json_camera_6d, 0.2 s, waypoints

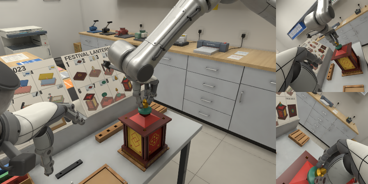R 23 40 686, 2 89 45, 65 -35 68, 19, tips 16 32 134, 27 65 135, 7 69 135, -11 46 60. L -160 113 406, 9 69 72, -21 72 -66, 104, tips 9 10 133, 25 -112 135, 6 -113 135, -11 -113 131. Base. Camera 584, -2 -89 -45
{"right": {"position": [0.023, 0.040, 0.686], "rotation": [-0.763, -0.277, 0.583, 0.646, -0.354, 0.677], "gripper": 0.019, "thumb": [0.016, 0.032, 0.134], "index": [0.027, 0.065, 0.135], "middle": [0.007, 0.069, 0.135], "ring": [-0.011, 0.046, 0.060]}, "left": {"position": [-0.160, 0.113, 0.406], "rotation": [0.972, 0.091, -0.216, -0.214, 0.716, -0.665], "gripper": 0.104, "thumb": [0.009, 0.010, 0.133], "index": [0.025, -0.112, 0.135], "middle": [0.006, -0.113, 0.135], "ring": [-0.011, -0.113, 0.131]}, "base": [0.000, 0.000, 0.000]}

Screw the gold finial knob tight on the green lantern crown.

{"right": {"position": [0.023, 0.040, 0.686], "rotation": [-0.761, -0.278, 0.586, 0.648, -0.353, 0.675], "gripper": 0.019, "thumb": [0.016, 0.033, 0.134], "index": [0.027, 0.066, 0.135], "middle": [0.007, 0.070, 0.135], "ring": [-0.011, 0.046, 0.060]}, "left": {"position": [-0.160, 0.113, 0.406], "rotation": [0.972, 0.091, -0.216, -0.215, 0.715, -0.665], "gripper": 0.104, "thumb": [0.009, 0.010, 0.133], "index": [0.025, -0.112, 0.135], "middle": [0.006, -0.113, 0.135], "ring": [-0.011, -0.113, 0.131]}, "base": [0.000, 0.000, 0.000]}
